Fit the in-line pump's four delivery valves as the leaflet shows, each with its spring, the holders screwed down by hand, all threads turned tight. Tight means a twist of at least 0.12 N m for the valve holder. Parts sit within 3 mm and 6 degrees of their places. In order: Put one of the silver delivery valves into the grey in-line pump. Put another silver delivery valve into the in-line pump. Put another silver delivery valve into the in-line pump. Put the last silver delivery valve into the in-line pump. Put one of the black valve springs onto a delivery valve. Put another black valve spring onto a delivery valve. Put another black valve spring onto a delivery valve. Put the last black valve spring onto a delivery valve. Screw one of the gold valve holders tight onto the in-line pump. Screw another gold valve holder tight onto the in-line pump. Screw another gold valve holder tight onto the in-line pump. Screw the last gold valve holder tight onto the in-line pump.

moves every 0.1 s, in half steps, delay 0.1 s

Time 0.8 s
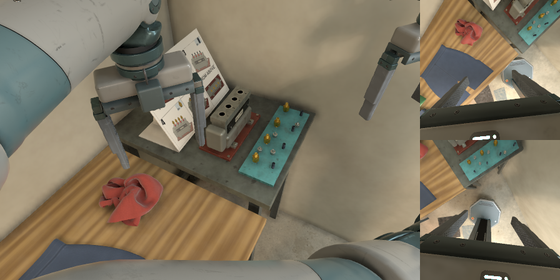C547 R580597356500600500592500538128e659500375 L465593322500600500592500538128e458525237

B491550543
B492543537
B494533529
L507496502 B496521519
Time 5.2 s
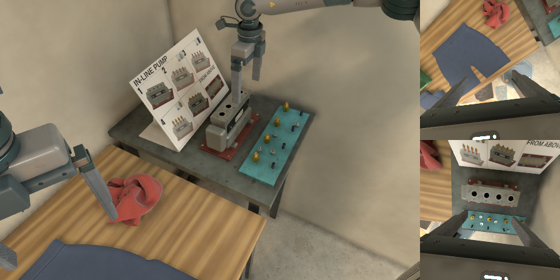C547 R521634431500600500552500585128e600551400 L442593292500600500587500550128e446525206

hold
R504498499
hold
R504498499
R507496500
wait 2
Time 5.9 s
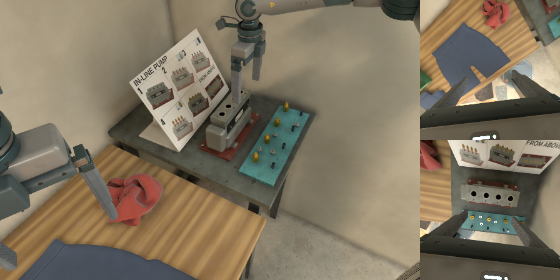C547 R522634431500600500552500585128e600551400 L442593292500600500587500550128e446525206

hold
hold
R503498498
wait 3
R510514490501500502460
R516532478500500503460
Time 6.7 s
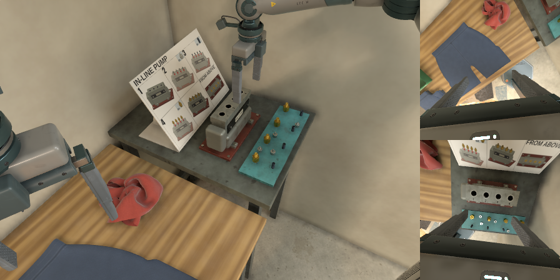C547 R522634430500600500552500585123e601551400 L442593292500600500587500550128e446525206

R526562461498500501460
R534588445498498501460
R539610436500498500460
R541622432500498500468e530554523
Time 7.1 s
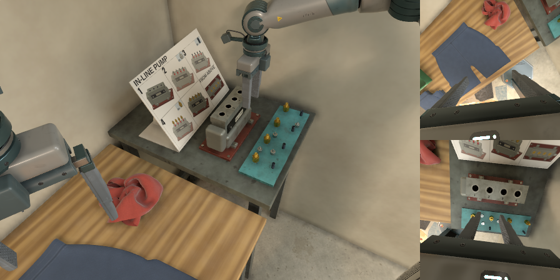C547 R526646423500600500552500585043e606554402 L442593292500600500587500550128e446525206

R540626433e525568524
R538628437e518572521
R532622446498498501500e506566515
R526612458
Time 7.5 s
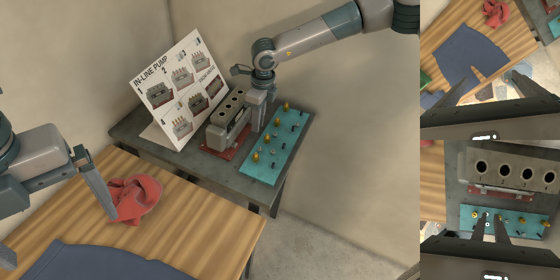C547 R531664414500600500551500586022e609561405 L442593292500600500587500550128e446525206

R518590471
R511566484
R507542492
R505526496
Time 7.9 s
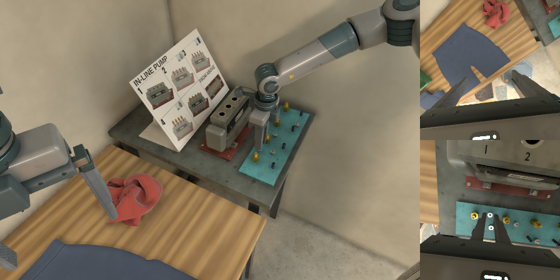C547 R534679410500600500551500586022e609570406 L442593292500600500587500550128e446525206

R502514499
R502508499
hold
hold
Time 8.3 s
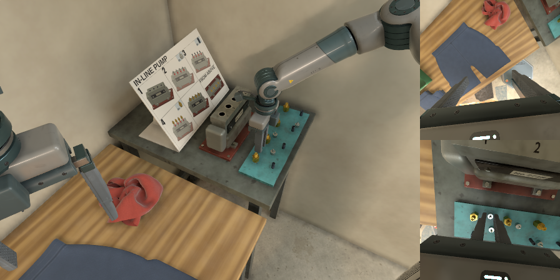C547 R534681410500600500551500586022e609572407 L442593292500600500587500550128e446525206

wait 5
R502498499
hold
hold
R503498500
R504500502
hold
hold
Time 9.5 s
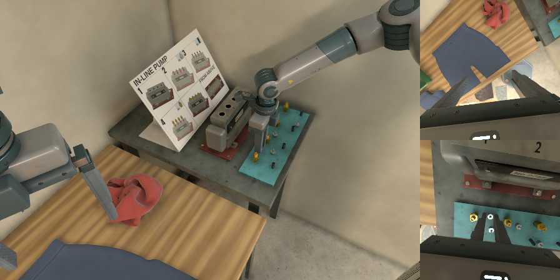C547 R534682410500600500551500586022e609572407 L442593292500600500587500550128e446525206

hold
R503498500502500499478
hold
hold
hold
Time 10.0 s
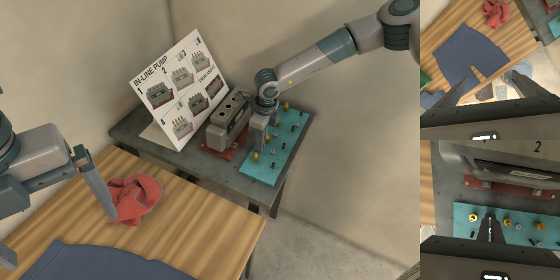C547 R534682410500600500551500586005e608572407 L442593292500600500587500550128e446525206

R503488498
R503472498
R500442500
R496410501498502501500e508448494
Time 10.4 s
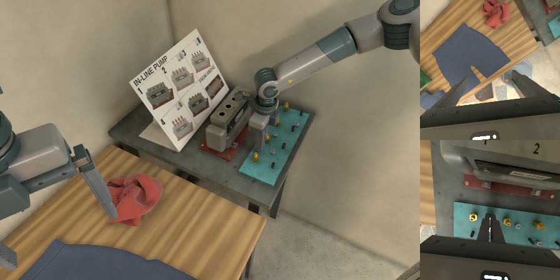C547 R534680410500600500551500586005e609570406 L442593292500600500587500550128e446525206

R483384508498504501500
R468374511500506500500
R447376520500508500500
R428384527500510500500
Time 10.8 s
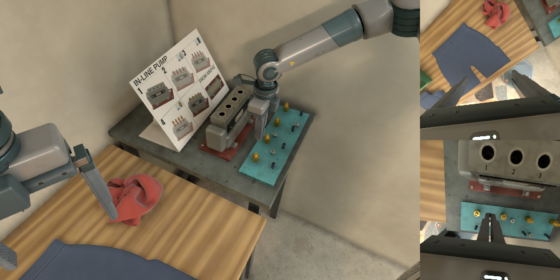C547 R530662412500600500553500585005e608560405 L442593292500600500587500550128e446525206

R411400535500510500500
R398416537500510500500
R395436537501508502500e391504462
R399458536501508502500e389518459
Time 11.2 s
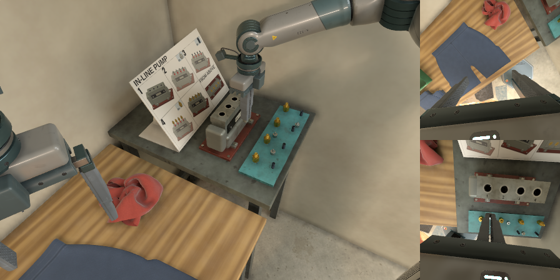C547 R516647417500600500557500582005e595558400 L442593292500600500587500550128e446525206

R417478530501508502500
R441496522501508502500
R465508514
R483512508501504502500
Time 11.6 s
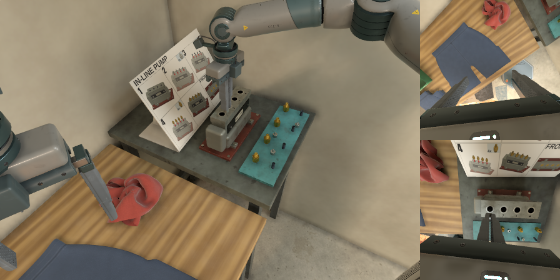C547 R503644422500600500561500579005e582561395 L442593292500600500587500550128e446525206

R495510504
R500506500
R502504499
hold
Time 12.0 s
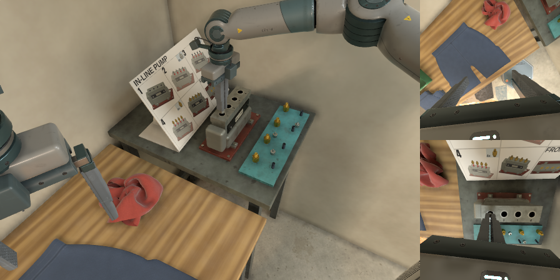C547 R501645423500600500562500579005e581563395 L442593292500600500587500550128e446525206

hold
hold
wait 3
R503504500
R504510502
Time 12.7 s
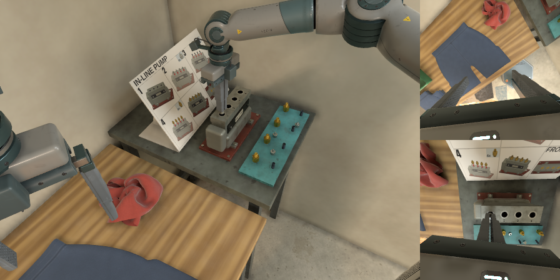C547 R501646423500600500562500579005e581563395 L442593292500600500587500550128e446525206

R504516502
R504520499
R504520499
R503518498
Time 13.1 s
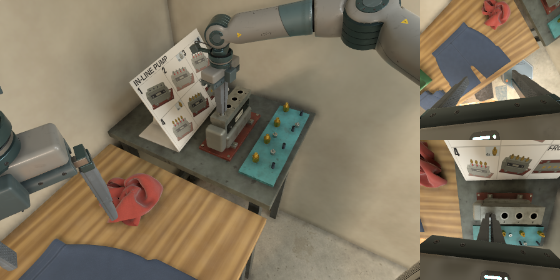C547 R501649423500600500562500579005e581564395 L442593292500600500587500550128e446525206

R502512499
R502508499500500500517
hold
hold
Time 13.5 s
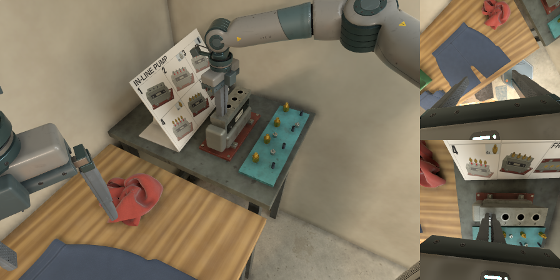C547 R501651423500600500562500579022e580566395 L442593292500600500587500550128e446525206

hold
hold
R504498499
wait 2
R504482499501498502500
R509466496
R529458488500496500500
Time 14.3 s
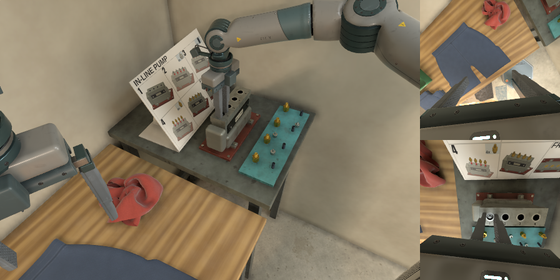C547 R501650423500600500561500579022e581565395 L442593292500600500587500550128e446525206

R554466479500494500500
R584492469500492500500e582460529
R608518461500492500500
R620544457500492500500
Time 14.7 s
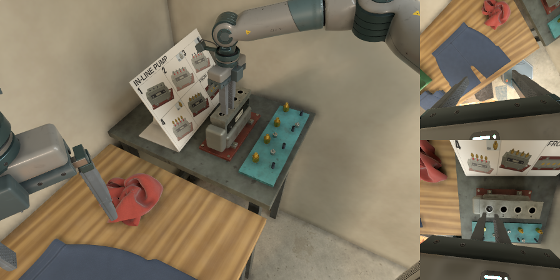C547 R509646420500600501559500581022e593558399 L442593292500600500587500550128e446525206

R624560455499492498500
R618572454497492500500
R614578455497492500500
R606588458497492500500
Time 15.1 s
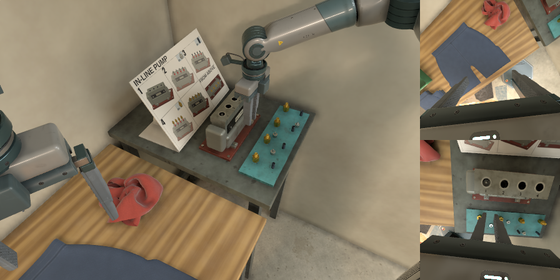C547 R528656413500600501555499583022e610559404 L442593292500600500587500550128e446525206

R598594461499492498500e562534519
R577596470e541538514
R554590479500494500500e521544512
R532574486e506540508
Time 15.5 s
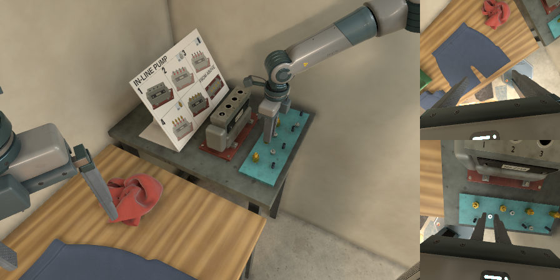C547 R542671408500600501552500586022e618564407 L442593292500600500587500550128e446525206

R517558492
R508536497
R504524499
R503512500
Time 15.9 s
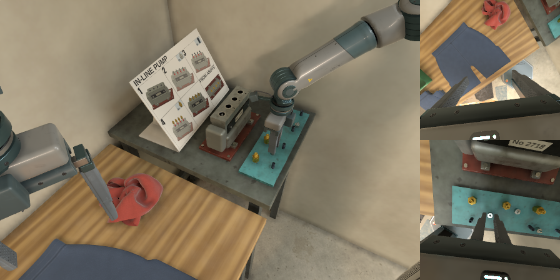C547 R545680407500600500551500586022e618568408 L442593292500600500587500550128e446525206

R503506500
hold
hold
hold
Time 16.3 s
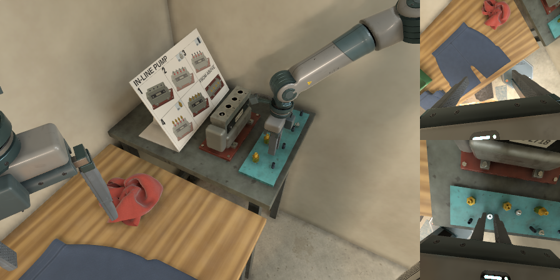C547 R545682407500600500551500586022e618569408 L442593292500600500587500550128e446525206

R503498498500500500478
hold
hold
hold
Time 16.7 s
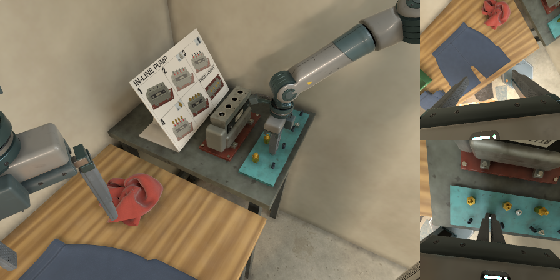C547 R545682407500600500551500586005e618569408 L442593292500600500587500550128e446525206

R503496500
R500480503
R494458505
R478428517500502500500
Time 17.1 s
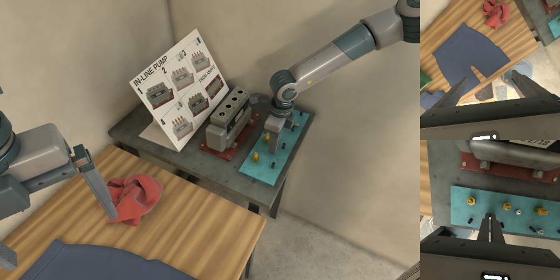C547 R545679407500600500551500586005e618568408 L442593292500600500587500550128e446525206

R457404530500506500500
R438390541498510501500e462456486
R426388551500514500500
R415390557500514500500
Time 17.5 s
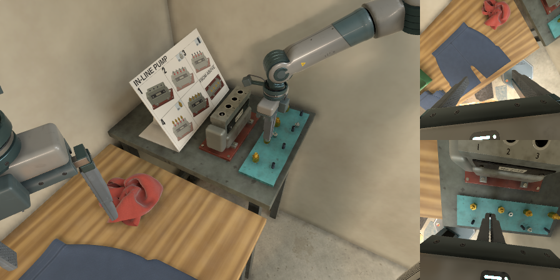C547 R536664413500600500554500584005e614561406 L442593292500600500587500550128e446525206

R410396563500516500500
R405402567501516502500
R403412568501516502500
R404430565501516502500
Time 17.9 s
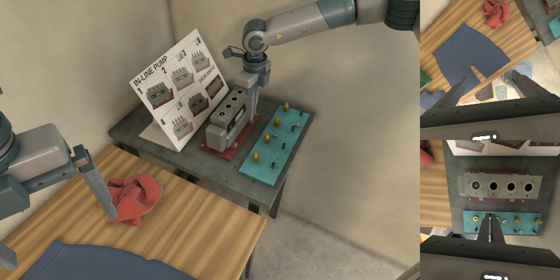C547 R521648424500600500562500579005e601558402 L442593292500600500587500550128e446525206

R410450560501516502500
R430480547501514502500
R454504532501512502500
R478516517
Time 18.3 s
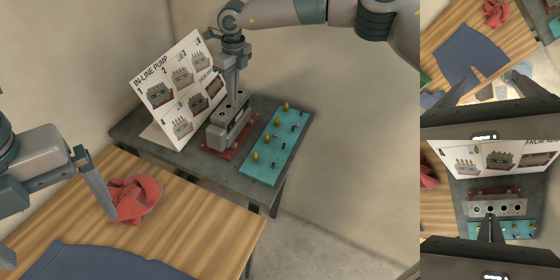C547 R508643432500600499568500574005e586563397 L442593292500600500587500550128e446525206

R493516508
R500512503
hold
hold
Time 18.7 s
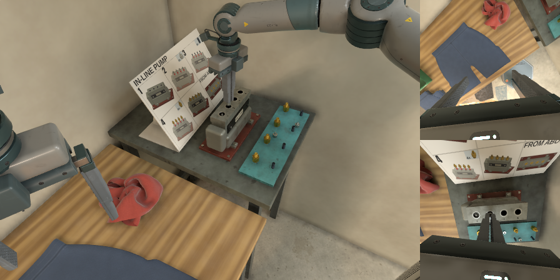C547 R507646433500600500569501572005e584565397 L442593292500600500587500550128e446525206

hold
R504500499
hold
hold
hold
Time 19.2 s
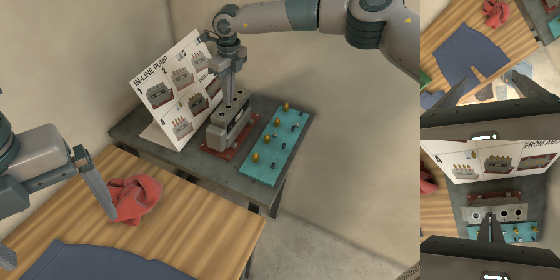C547 R507646433500600500569500573005e584565397 L442593292500600500587500550128e446525206

R503504498
R503510498
R503516498
R503520498
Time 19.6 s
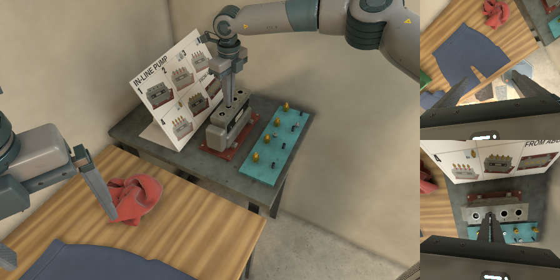C547 R507647433500600500569500572005e584566397 L442593292500600500587500550128e446525206

R503520498e488512497
R503518498
R503512498
R503508498500500500517
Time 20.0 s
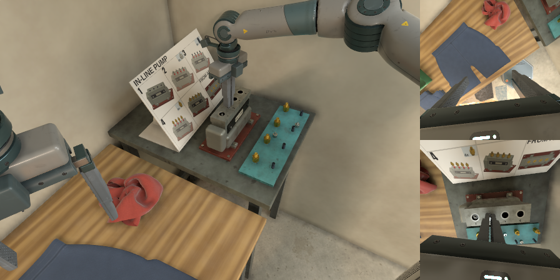C547 R507651433500600500569500573005e583567397 L442593292500600500587500550128e446525206

hold
hold
hold
hold
hold
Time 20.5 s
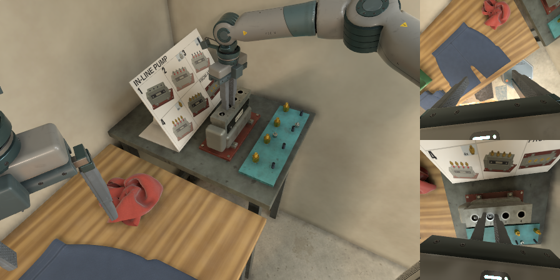C547 R507651433500600500569500573022e583567397 L442593292500600500587500550128e446525206

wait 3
R504482499500498500500
R509466498500494500500
R532456496501492502500
R561462492500488500500
R596484488500488500500
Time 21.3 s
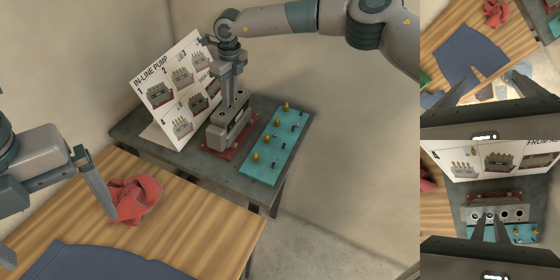C547 R509647433500600500567500575022e588563398 L442593292500600500587500550128e446525206

R619512485500486500500
R632536486500486500500e625486536
R634554482500486500500e621496531
R630566483498488501500
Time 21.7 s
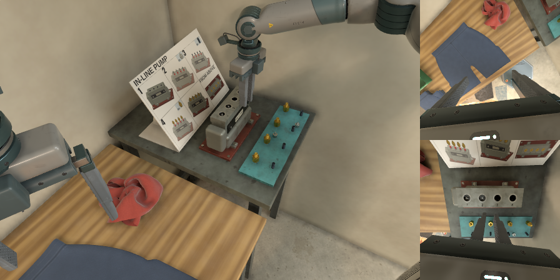C547 R527649431500600501561499579022e608559404 L443593292500600500587500550128e446525206

R621578481497488500500
R605590483497488500500
R586600488499486498500
R555602494500488500500
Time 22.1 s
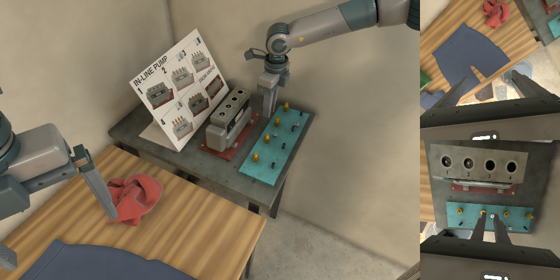C547 R545662428500600500555500583022e623564408 L442593292500600500587500550128e446525206

R531600494500490500500e514574512
R513582498e502568509
R506562498e495558506
R502538499e492536503
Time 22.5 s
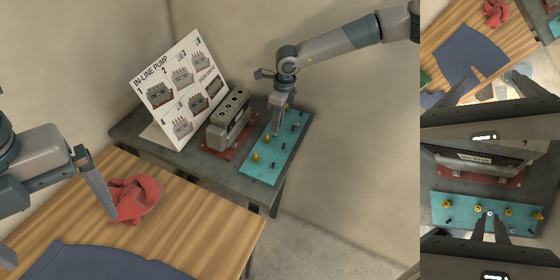C547 R550677428500600500551500586022e625574409 L442593292500600500587500550128e446525206

R502524499
R502512499
R503508498
hold
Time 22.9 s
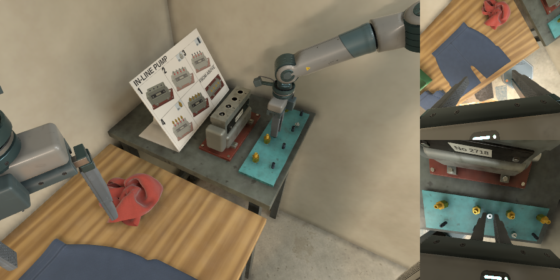C547 R550681428500600500551500586022e625576409 L442593292500600500587500550128e446525206

hold
hold
hold
R502498499500500500478
hold
